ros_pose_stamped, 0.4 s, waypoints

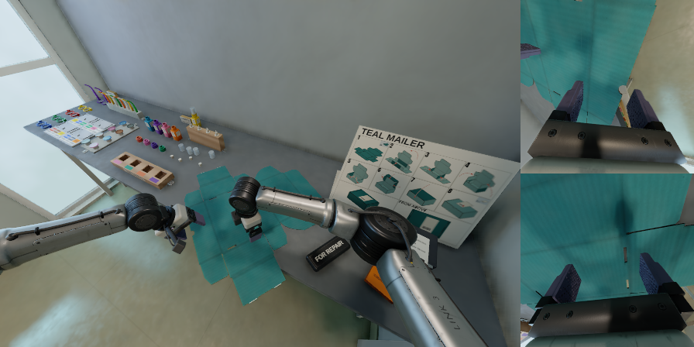R 520 39 800, 0 0 -100, -89 -45 0, 94. L 507 228 807, 20 -40 -89, -40 80 -45, 70. Head 0 47. Camera 240 0 1356, 68 0 -73, 0 -100 0
right_pose: {position: {x: 0.5202, y: 0.0389, z: 0.8005}, orientation: {x: -0.852, y: 0.524, z: -0.002, w: 0.001}}
right_gripper: {position: 0.0938}
left_pose: {position: {x: 0.5068, y: 0.2278, z: 0.8074}, orientation: {x: -0.225, y: 0.947, z: -0.224, w: 0.051}}
left_gripper: {position: 0.0700}
head: {pan: -0.001, tilt: 0.821}

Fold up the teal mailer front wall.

right_pose: {position: {x: 0.5198, y: 0.0384, z: 0.7994}, orientation: {x: -0.852, y: 0.523, z: -0.002, w: 0.001}}
left_pose: {position: {x: 0.5100, y: 0.2274, z: 0.8074}, orientation: {x: -0.225, y: 0.947, z: -0.224, w: 0.051}}
head: {pan: 0.002, tilt: 0.821}
